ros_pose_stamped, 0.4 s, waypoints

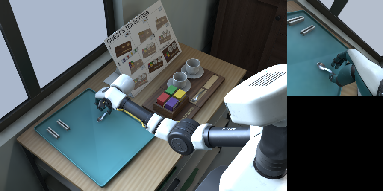R 722 -121 38, 0 0 -100, 100 5 0, 22, tips 15 28 125, 24 65 125, 6 65 126, -10 40 66, -22 39 60. Base. Camera 0 431 1061, 46 -51 -72, -75 -66 -1
pose: {position: {x: 0.7222, y: -0.1211, z: 0.0379}, orientation: {x: -0.689, y: -0.725, z: 0.001, w: 0.002}}
gripper: {position: 0.0222}
thumb: {thumb_x: 0.0149, thumb_y: 0.0282, thumb_z: 0.1249}
index: {index_x: 0.0239, index_y: 0.0653, index_z: 0.1255}
middle: {middle_x: 0.0062, middle_y: 0.0654, middle_z: 0.1258}
ring: {ring_x: -0.0104, ring_y: 0.0401, ring_z: 0.0660}
little: {little_x: -0.0216, little_y: 0.0391, little_z: 0.0598}
base: {forward: 0.0000, left: 0.0000, turn_left: 0.000}

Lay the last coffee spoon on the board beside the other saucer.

pose: {position: {x: 0.7229, y: -0.1207, z: 0.0184}, orientation: {x: -0.703, y: -0.711, z: 0.001, w: 0.001}}
gripper: {position: 0.0142}
thumb: {thumb_x: 0.0148, thumb_y: 0.0318, thumb_z: 0.1248}
index: {index_x: 0.0239, index_y: 0.0625, index_z: 0.1254}
middle: {middle_x: 0.0062, middle_y: 0.0620, middle_z: 0.1257}
ring: {ring_x: -0.0094, ring_y: 0.0401, ring_z: 0.0660}
little: {little_x: -0.0214, little_y: 0.0394, little_z: 0.0593}
base: {forward: 0.0001, left: 0.0001, turn_left: -0.001}
